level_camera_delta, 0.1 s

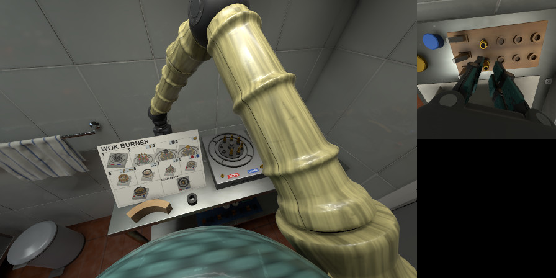R -241 594 561, 0 100 -1, 99 0 -12, 23. Base. Camera 679, 0 69 72, 100 0 0

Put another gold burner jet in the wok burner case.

R500521500 B500500500
